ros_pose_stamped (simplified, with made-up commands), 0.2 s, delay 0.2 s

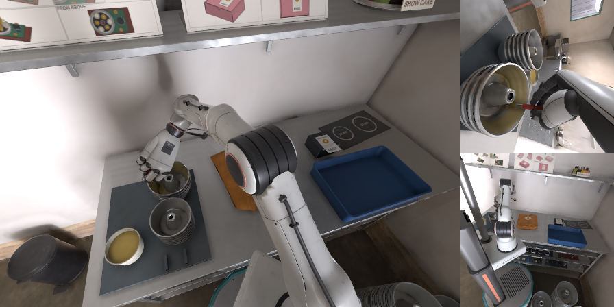R 245 651 1038, -26 63 -73, -91 -41 -3, 6, tips 21 53 175, 33 81 176, 9 81 180, -14 61 80, -31 59 72. Base. Head 26 50. Camera 10 194 1645, 58 28 -77, 44 -90 0
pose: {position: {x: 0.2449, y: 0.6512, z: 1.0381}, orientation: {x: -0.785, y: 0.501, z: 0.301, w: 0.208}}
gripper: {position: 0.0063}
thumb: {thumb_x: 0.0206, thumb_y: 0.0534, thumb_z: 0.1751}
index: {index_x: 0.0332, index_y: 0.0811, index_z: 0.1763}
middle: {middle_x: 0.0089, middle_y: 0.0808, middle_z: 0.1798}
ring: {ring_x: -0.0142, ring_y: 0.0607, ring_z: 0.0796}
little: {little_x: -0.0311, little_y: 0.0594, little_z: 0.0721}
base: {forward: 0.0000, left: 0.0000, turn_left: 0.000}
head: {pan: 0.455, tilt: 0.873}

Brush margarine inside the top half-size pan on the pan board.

pose: {position: {x: 0.3169, y: 0.6539, z: 1.0380}, orientation: {x: -0.782, y: 0.501, z: 0.303, w: 0.214}}
gripper: {position: 0.0005}
thumb: {thumb_x: 0.0224, thumb_y: 0.0761, thumb_z: 0.1664}
index: {index_x: 0.0313, index_y: 0.0714, index_z: 0.1727}
middle: {middle_x: 0.0078, middle_y: 0.0671, middle_z: 0.1732}
ring: {ring_x: -0.0146, ring_y: 0.0607, ring_z: 0.0795}
little: {little_x: -0.0305, little_y: 0.0592, little_z: 0.0725}
base: {forward: 0.0001, left: 0.0001, turn_left: 0.000}
